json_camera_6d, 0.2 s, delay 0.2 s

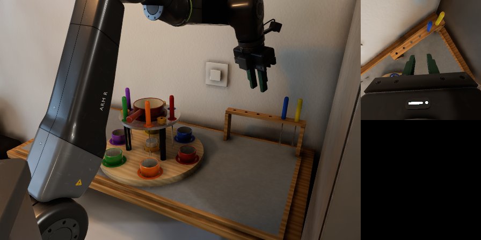R 229 -101 840, 29 77 56, 54 35 -76, 29. Base. Camera 511, -1 -91 -42
{"arm": {"position": [0.229, -0.101, 0.840], "rotation": [0.787, -0.528, 0.320, 0.545, 0.351, -0.761], "gripper": 0.029}, "base": [0.000, 0.000, 0.000]}

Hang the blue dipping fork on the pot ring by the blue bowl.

{"arm": {"position": [0.318, -0.101, 0.864], "rotation": [0.785, -0.533, 0.316, 0.545, 0.351, -0.762], "gripper": 0.029}, "base": [0.000, 0.000, 0.000]}
